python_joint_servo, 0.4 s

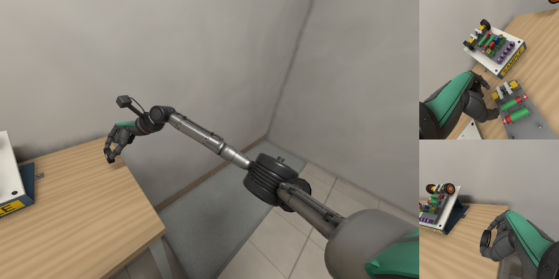R joints 73 12 -54 68 77 -53 31, 617 123 937, -28 65 -70, 92 39 0, 27, tips 14 17 124, 15 74 125, 6 46 62, -10 43 56, -22 41 51. L joints 82 120 -74 118 97 -49 1, 383 511 949, 1 0 -100, -100 -3 -1, 34, tips 15 -13 124, 15 -81 125, 7 -44 74, -10 -40 66, -22 -40 59. Torso joints 201. Base. Head -20 26. Camera 165 -32 1265, 75 -31 -58, -34 -94 6
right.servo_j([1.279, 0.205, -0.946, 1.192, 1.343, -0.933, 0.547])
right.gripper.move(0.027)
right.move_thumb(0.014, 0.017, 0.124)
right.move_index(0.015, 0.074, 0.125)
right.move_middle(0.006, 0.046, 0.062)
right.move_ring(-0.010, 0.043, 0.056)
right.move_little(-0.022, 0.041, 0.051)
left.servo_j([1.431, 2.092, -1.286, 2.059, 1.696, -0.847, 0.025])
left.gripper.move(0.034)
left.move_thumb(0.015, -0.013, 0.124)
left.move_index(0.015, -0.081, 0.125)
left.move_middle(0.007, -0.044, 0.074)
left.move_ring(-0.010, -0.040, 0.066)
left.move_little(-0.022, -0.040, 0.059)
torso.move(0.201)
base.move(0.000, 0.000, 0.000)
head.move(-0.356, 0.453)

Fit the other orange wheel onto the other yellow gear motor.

right.servo_j([1.252, 0.298, -0.894, 1.226, 1.382, -0.962, 0.500])
right.gripper.move(0.012)
right.move_thumb(0.016, 0.030, 0.122)
right.move_index(0.017, 0.062, 0.123)
right.move_ring(-0.010, 0.044, 0.055)
right.move_little(-0.021, 0.041, 0.051)
left.servo_j([1.431, 2.093, -1.284, 2.061, 1.695, -0.848, 0.027])
left.move_thumb(0.015, -0.014, 0.124)
left.move_ring(-0.010, -0.040, 0.065)
left.move_little(-0.021, -0.040, 0.059)
base.move(-0.009, 0.023, 0.033)
